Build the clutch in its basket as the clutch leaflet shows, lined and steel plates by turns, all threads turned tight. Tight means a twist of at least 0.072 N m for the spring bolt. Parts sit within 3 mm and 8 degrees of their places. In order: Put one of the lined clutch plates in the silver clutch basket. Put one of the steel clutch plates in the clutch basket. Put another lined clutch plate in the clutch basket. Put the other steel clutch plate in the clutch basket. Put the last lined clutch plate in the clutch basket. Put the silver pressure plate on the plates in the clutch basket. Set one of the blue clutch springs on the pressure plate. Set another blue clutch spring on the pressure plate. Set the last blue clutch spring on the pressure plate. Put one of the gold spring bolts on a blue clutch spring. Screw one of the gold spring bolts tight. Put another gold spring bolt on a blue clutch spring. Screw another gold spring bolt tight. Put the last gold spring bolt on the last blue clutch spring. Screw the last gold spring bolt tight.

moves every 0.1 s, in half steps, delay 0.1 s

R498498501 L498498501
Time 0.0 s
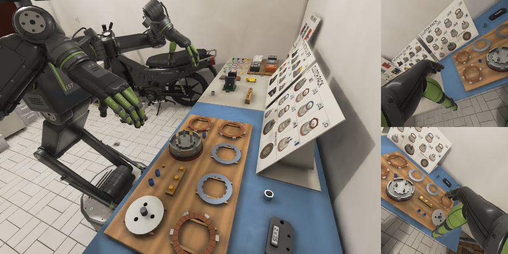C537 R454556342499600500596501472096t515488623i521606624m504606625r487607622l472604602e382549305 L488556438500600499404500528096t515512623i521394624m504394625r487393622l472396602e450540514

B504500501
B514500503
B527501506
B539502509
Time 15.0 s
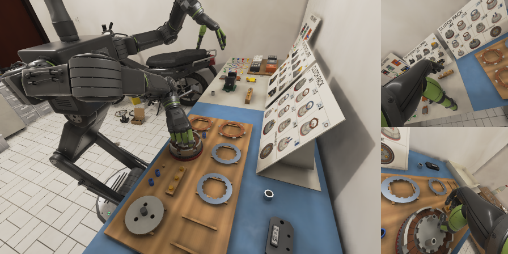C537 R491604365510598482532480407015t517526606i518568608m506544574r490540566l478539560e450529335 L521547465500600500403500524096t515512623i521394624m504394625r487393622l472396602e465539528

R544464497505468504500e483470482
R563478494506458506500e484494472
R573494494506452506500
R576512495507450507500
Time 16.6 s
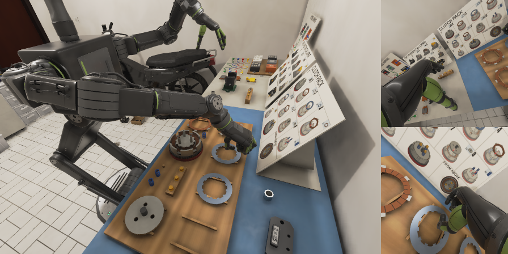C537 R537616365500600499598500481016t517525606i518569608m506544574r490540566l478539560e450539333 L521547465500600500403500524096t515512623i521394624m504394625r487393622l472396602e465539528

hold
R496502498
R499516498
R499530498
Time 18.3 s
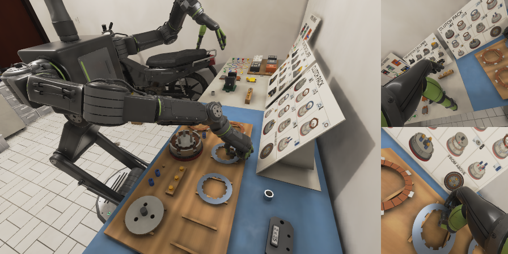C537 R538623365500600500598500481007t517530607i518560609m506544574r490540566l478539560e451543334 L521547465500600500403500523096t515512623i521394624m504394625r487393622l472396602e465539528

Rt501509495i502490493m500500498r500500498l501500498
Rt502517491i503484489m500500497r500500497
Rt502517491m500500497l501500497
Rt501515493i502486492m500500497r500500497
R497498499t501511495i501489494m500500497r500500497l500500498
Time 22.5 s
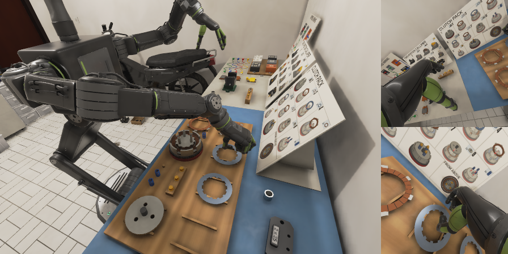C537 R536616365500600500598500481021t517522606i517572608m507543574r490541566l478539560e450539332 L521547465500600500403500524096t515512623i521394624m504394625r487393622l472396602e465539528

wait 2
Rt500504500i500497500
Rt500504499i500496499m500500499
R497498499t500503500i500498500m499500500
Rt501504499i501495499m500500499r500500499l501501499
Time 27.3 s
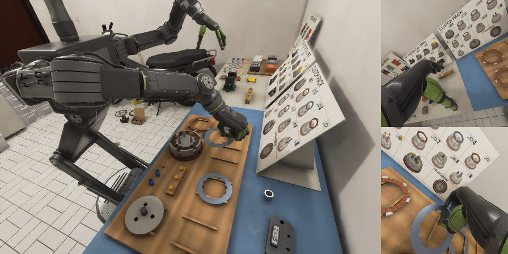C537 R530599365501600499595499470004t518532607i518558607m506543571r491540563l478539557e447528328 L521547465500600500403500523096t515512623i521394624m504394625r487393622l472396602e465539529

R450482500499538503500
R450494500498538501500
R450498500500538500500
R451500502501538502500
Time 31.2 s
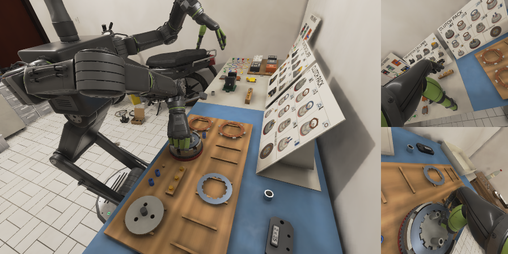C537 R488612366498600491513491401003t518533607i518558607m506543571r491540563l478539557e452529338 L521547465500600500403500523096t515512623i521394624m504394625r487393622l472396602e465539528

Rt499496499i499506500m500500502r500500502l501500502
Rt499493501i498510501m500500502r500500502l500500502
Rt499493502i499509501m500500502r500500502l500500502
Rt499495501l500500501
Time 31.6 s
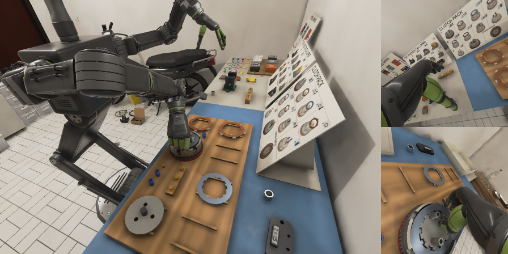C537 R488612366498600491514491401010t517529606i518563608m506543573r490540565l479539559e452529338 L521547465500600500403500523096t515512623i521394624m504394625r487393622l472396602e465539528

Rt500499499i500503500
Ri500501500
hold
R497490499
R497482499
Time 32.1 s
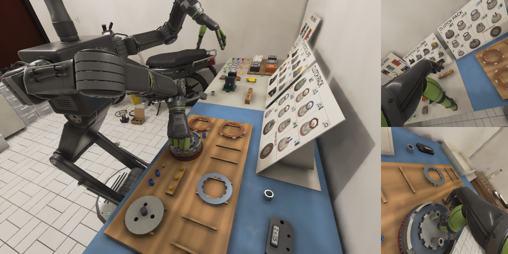C537 R488612366498600491514491401016t517525606i517569608m506543574r490540566l479539559e452528338 L521547465500600500403500523096t515512623i521394624m504394625r487393622l472396602e465539528

R497474499
R496470498
R498478497
hold
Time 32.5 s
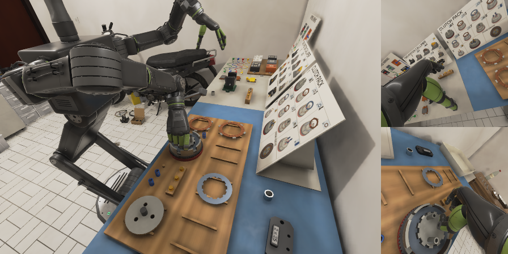C537 R488607366498600491513491401016t517525606i517569608m506543574r490540566l479539559e451526337 L521547465500600500403500524096t515512623i521394624m504394625r487393622l472396602e465539528

hold
R498482501500498500500i500499500
R502464506502496499500t500503499i500497499l500500499
R512458525502482499500t500501500i500499500l501500500
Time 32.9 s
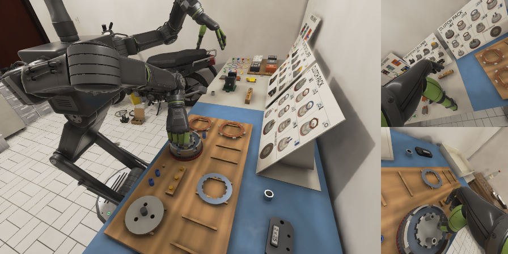C537 R488605366498600491514491401016t517525606i517569608m506543574r490540566l479539559e450524337 L521547465500600500403500523096t515512623i521394624m504394625r487393622l472396602e465539528

R525468548503466501500t500504499i500497499m500500499r500500499
R536482568504454499500t500499500i500500501m500500501r500500501l500500501
R542492577504450499500t500502499i500497499m499500500r500500499l500500499
R544498579504448499500t500499501i500501500m500500501r500500501l500500501
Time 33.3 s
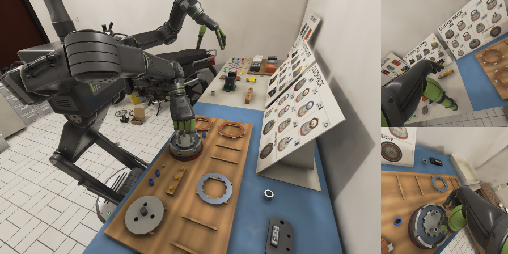C537 R493598375499600493535493407012t517528606i517566607m506543573r490540566l479539559e451521341 L521547465500600500403500524096t515512623i521394624m504394625r487393622l472396602e465539528

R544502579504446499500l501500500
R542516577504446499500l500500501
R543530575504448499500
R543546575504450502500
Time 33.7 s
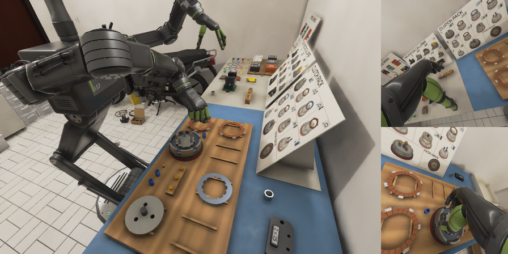C537 R503600393501600496569496427013t517527607i517567607m506543574r490540566l479539560e454522349 L521547465500600500403500523096t515512623i521394624m504394625r487393622l472396602e465539528

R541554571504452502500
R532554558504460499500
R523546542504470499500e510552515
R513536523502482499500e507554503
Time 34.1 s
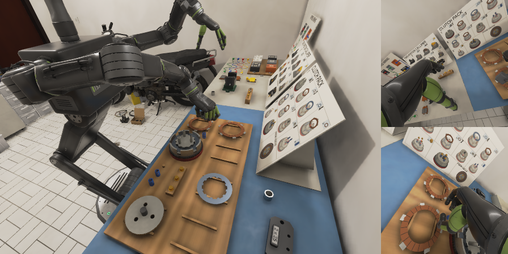C537 R512611408500600499589499455013t517527607i517567607m506543574r490540567l479539560e457530357 L521547465500600500403500523096t515512623i521394624m504394625r487393622l472396602e465539528

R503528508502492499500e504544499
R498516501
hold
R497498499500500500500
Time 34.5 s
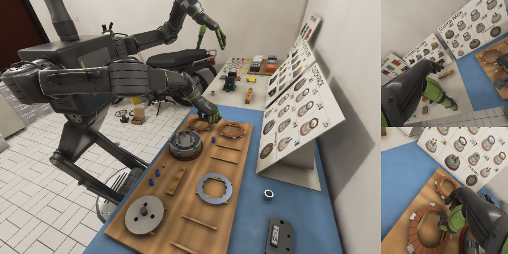C537 R514617412500600500593500463013t517527607i517567607m506543574r490540567l479539560e458539357 L521547465500600500403500524096t515512623i521394624m504394625r487393622l472396602e465538528

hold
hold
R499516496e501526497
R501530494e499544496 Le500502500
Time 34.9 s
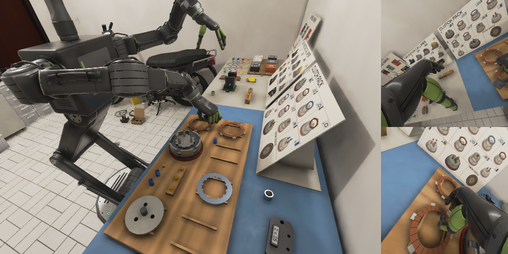C537 R514617412500600500593500463013t517527607i517567607m506543574r490540567l479539560e458539357 L521547465500600500403500523096t515512623i521394624m504394625r487393622l472396602e465539528

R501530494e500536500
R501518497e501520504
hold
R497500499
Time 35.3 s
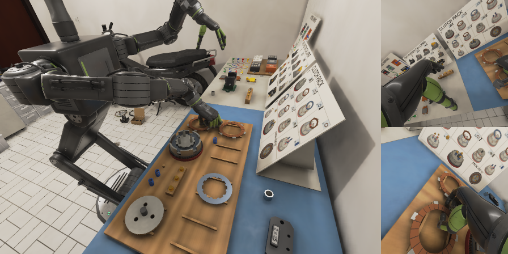C537 R514623411500600500593500463013t517527607i517567607m506543574r490540567l479539560e458545356 L521547465500600500403500524096t515512623i521394624m504394625r487393622l472396602e465539528

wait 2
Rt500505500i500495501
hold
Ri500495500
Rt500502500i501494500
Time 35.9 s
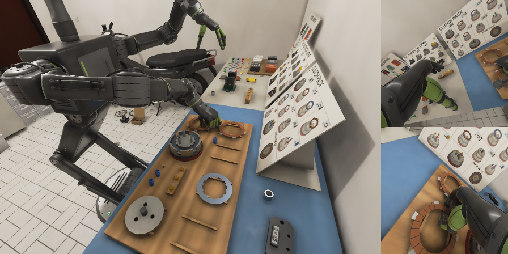C537 R514623412500600500593500463008t517530607i518564608m506543574r490540567l479539560e458546356 L521547465500600500403500523096t515512623i521394624m504394625r487393622l472396602e465539528

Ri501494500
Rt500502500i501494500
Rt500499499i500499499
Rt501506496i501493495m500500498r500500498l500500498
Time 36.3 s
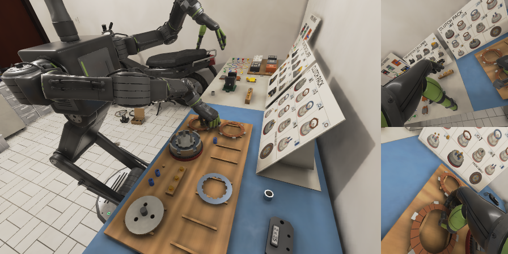C537 R514623412500600500593500463004t517532607i518558609m506543574r490540567l479539560e458546356 L521547465500600500403500523096t515512623i521394624m504394625r487393622l472396602e465539528

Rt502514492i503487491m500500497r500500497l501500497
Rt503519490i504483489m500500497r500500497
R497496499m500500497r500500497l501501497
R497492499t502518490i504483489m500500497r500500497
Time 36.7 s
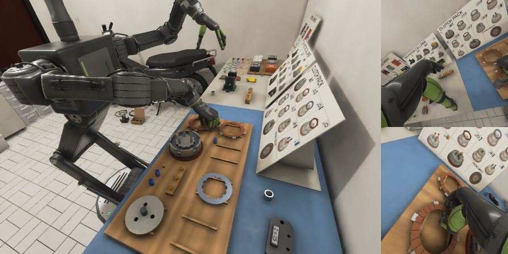C537 R514623412500600500593500463001t518534605i519556607m507543572r490540564l479539558e458546356 L521547465500600500403500524096t515512623i521394624m504394625r487393622l472396602e465539528

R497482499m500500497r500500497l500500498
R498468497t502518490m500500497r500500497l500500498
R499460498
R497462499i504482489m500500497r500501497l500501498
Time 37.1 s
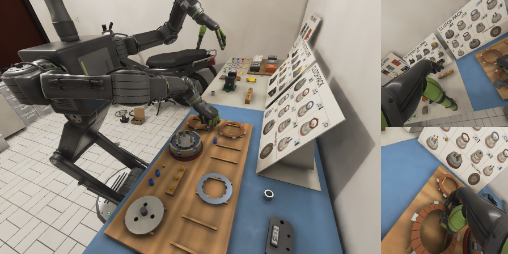C537 R515620411500600500593500463000t518535605i519556607m507543568r490540560l479540555e458544356 L521547465500600500403500524096t515512623i521394624m504394625r487393622l472396602e465539528

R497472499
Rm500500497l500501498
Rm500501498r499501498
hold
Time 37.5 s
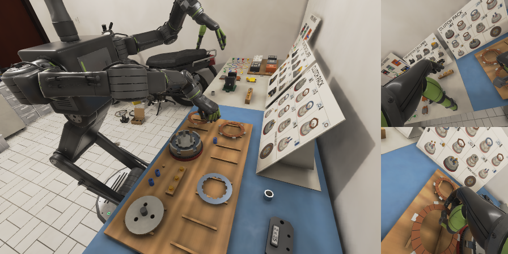C537 R514614412500600500593500463000t518535606i519556608m507543565r490541558l478541552e458540355 L521547465500600500403500524096t515512623i521394624m504394625r487393622l472396602e465539528

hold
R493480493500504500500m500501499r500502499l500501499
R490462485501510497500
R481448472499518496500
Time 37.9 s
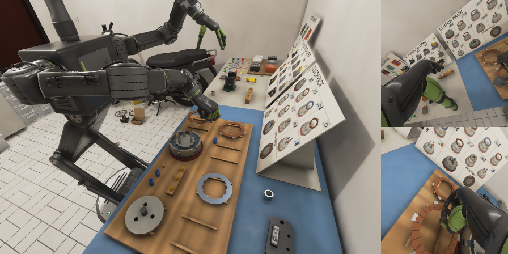C537 R514612411500600500592500461001t518535606i519556608m507545563r490543556l478542551e458540355 L521547465500600500403500523096t515512623i521394624m504394625r487393622l472396602e465539528

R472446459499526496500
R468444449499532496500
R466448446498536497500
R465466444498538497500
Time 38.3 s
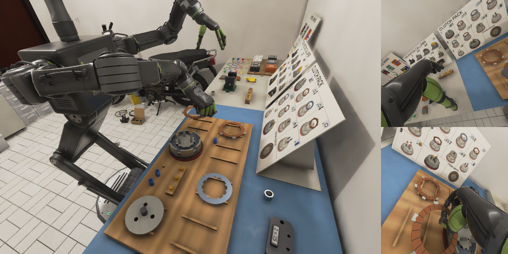C537 R509601402504600499582496443001t518535606i519556608m507545562r490543556l478542551e456533349 L521547465500600500403500524096t515512623i521394624m504394625r487393622l472396602e465539528

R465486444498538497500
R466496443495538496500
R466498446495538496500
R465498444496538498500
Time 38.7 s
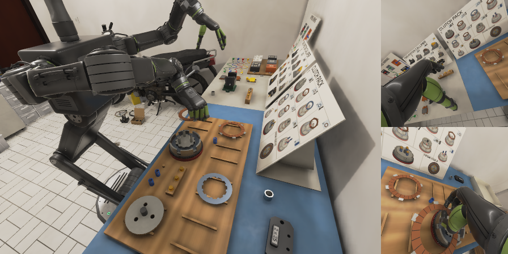C537 R502598390506600495563492423001t518535606i519556608m507545562r490543556l478542551e454530344 L521547465500600500403500524096t515512623i521394624m504394625r487393622l472396602e465539528

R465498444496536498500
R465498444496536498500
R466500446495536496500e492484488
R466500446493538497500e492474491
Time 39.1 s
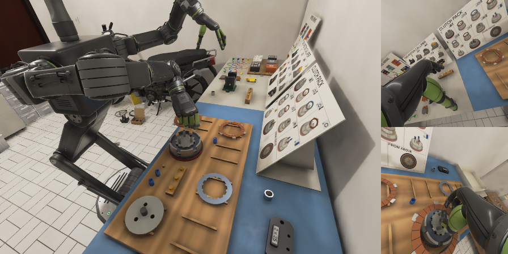C537 R495598378507599490539488409001t518535606i519556608m507545562r490543556l478542551e452530339 L521547465500600500403500523096t515512623i521394624m504394625r487393622l472396602e465539528

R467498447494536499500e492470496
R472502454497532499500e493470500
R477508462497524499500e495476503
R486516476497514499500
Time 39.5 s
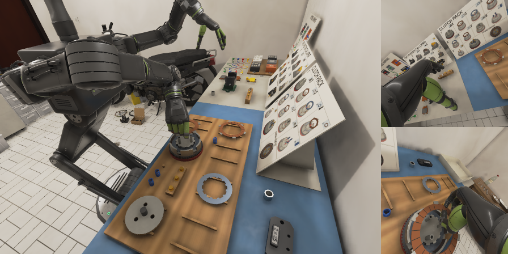C537 R489599367505599485515485402001t517535606i519556608m507545562r490543556l478542551e451524338 L521547465500600500403500523096t515512623i521394624m504394625r487393622l472396602e465539528

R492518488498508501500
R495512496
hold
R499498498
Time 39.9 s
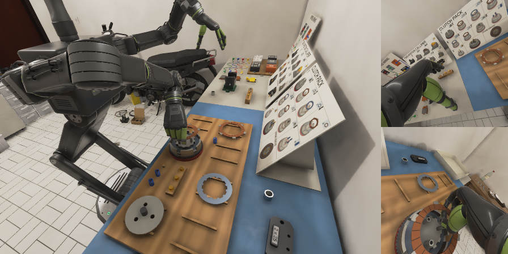C537 R488602365504599484510483402001t517535606i519556608m507545562r490543556l478542551e451524338 L521547465500600500403500524096t515512623i521394624m504394625r487393622l472396602e465539528

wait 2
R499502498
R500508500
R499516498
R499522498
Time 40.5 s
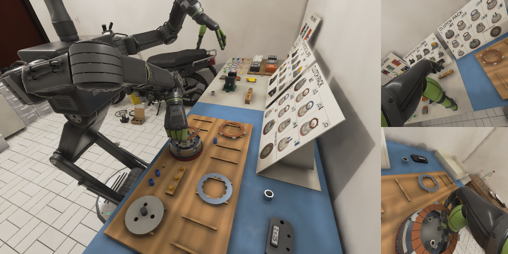C537 R488603365504599484510483402001t517535606i519556608m507545562r490543556l478542551e451525338 L521547465500600500403500524096t515512623i521394624m504394625r487393622l472396602e465539528

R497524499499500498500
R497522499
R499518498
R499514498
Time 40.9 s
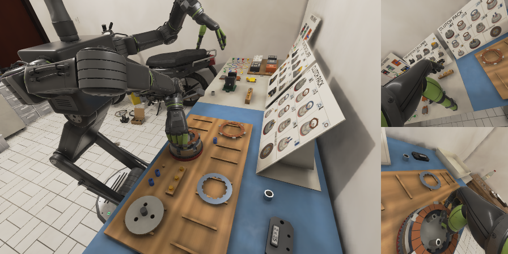C537 R488609365504598483510483402001t517535606i519556608m507545562r490543556l478542551e452528339 L521547465500600500403500523096t515512623i521394624m504394625r487393622l472396602e465539528

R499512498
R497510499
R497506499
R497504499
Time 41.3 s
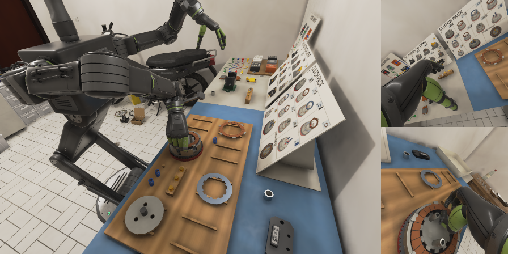C537 R488611365504598483510483402001t518535606i519556608m507545562r490543556l478542551e453530340 L521547465500600500403500524096t515512623i521394624m504394625r487393622l472396602e465539528

hold
hold
Rt502514493i503486492
Rt501505498i501495498
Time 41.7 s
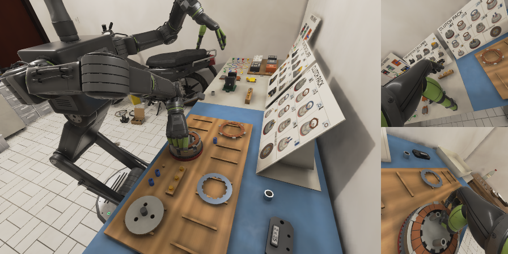C537 R488612365505598483510483402001t518535606i519556608m507545562r490543556l478542551e453531340 L521547465500600500403500523096t515512623i521394624m504394625r487393622l472396602e465539528

Rt500499500i500501500
Rt500497501i500503500
R498500497t500495501i500504500
Rt499491501i498510500m500499505r500498504l500498503
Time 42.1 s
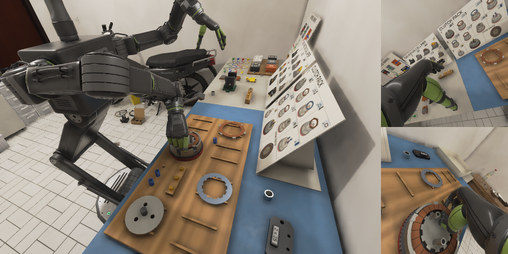C537 R488612365505598483510483402005t518532607i519559608m507545562r490543556l478542551e453531340 L521547465500600500403500523096t515512623i521394624m504394625r487393622l472396602e465539528

Rt499490501i498511500m500498507l500499503
Rt499491501i499505500m500499508r500498507l501498505
R497500499t500494500m500500506r500500504l501499503
R497494499i500498500m500500504r500500502
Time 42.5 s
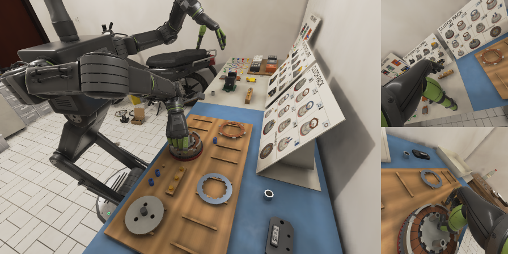C537 R488612365505598483510483402017t517524606i517568608m507543570r490541562l478540555e453530340 L521547465500600500403500524096t515512623i521394624m504394625r487393622l472396602e465539528

R497486499t500497500r500500502l500500502
R497474499t500501500m500500502
R497470499t500505499r500500502l500500502
R499478498t500506499r500500502l500500502
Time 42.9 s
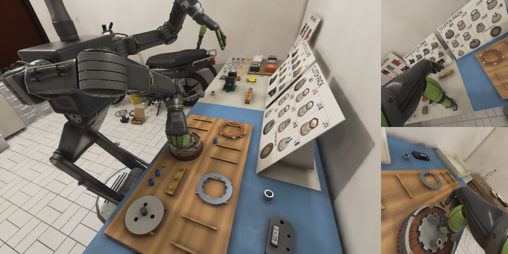C537 R488608365505598483510483402018t517522606i517567608m507543574r490541564l478540557e452529339 L521547465500600500403500523096t515512623i521394624m504394625r487393622l472396602e465539528

Rt500504500
Rr500499501l501500501
Rl501499501
R497496499t500498500i500502500
R496478498
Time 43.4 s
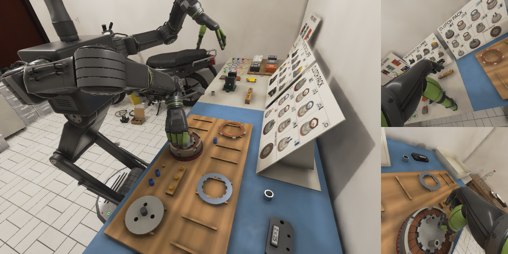C537 R488607365504598483510483402013t517527606i517567608m507543574r490540566l479539560e452527339 L521547465500600500403500523096t515512623i521394624m504394625r487393622l472396602e465539528

R501462494500496500500
R516460477503482501500
R531468457504466502500
R545488438507454503500
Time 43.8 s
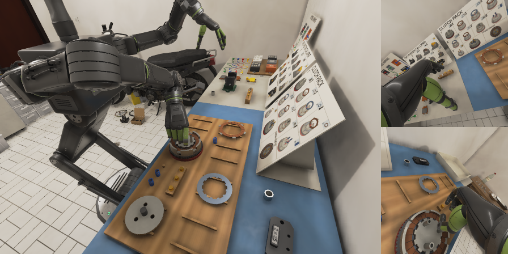C537 R490601363505599484516483403016t517525606i517569608m507544574r490540566l479539560e450523336 L521547466500600499403500524096t515512623i521394624m504394625r487393622l472396602e465539528

R551508432508448504500
R554522430506446506500
R555526432505444504500
R555528432505444504500e457528440
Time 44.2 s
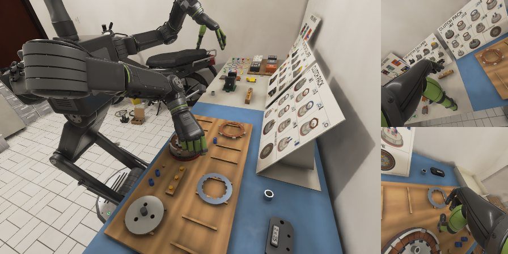C537 R501602350506599491550490414016t517525606i517569608m507544574r490540566l479539560e441522323 L521547465500600500403500524096t515512623i521394624m504394625r487393622l472396602e465539528

R554528430506444506500e459542443
R554528430506444506500
R554530433503446505500
R547530442502454503500
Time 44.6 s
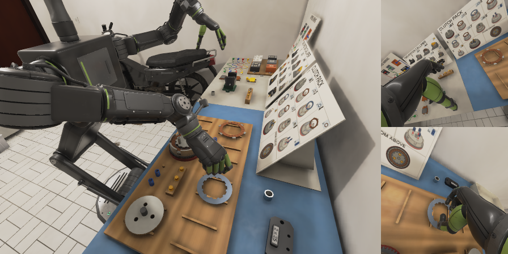C537 R513608336503600498581496442016t517525606i517569608m507544574r490540566l479539560e433528311 L521547465500600500403500523096t515512623i521394624m504394625r487393622l472396602e465539528

R536528454502464503500
R523526473501478502500e502536496
R509524489500490500500e501532497
R501514494e502520499
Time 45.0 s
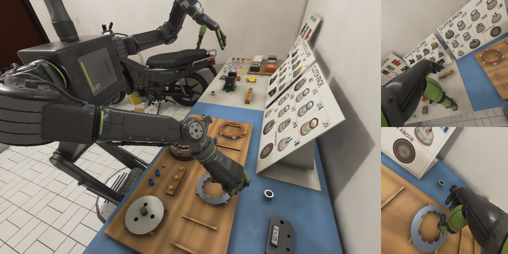C537 R522614326500600500594500466016t517525606i517569608m507544574r490540566l479539560e432534309 L521547465500600500403500524096t515512623i521394624m504394625r487393622l472396602e465539528

R499502498
hold
hold
hold
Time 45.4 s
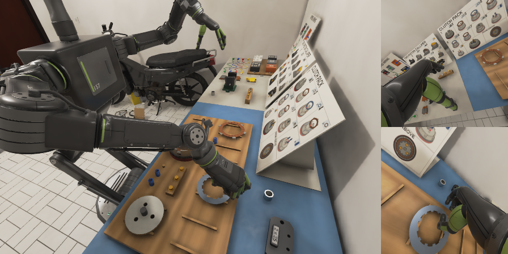C537 R522616326500600500594500467016t517525606i517569608m507544574r490540566l479539560e432537309 L521547465500600500403500524096t515512623i521394624m504394625r487393622l472396602e465538529

hold
R498516501500498500500
R501532502
R501532502
R498520501
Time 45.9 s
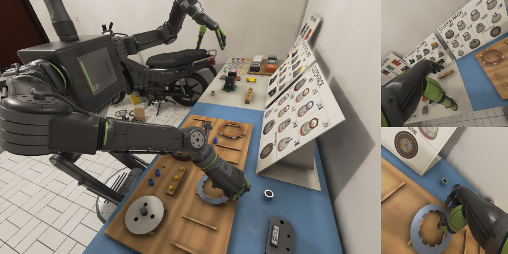C537 R522620326500600500595500468016t517525606i517569608m507544574r490540566l479539560e433539310 L521547465500600500403500523096t515512623i521394624m504394625r487393622l472396602e465539529

hold
R497500499
hold
hold
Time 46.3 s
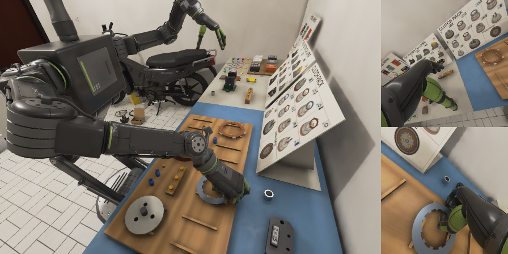C537 R522623326500600500595500468016t517525606i517569608m507544574r490540566l479539560e433540310 L521547465500600500403500524096t515512623i521394624m504394625r487393622l472396602e465538529

Rt500504500i500495500
hold
Rt501504500i501495500
Ri501495500
Rt500502500i500495500
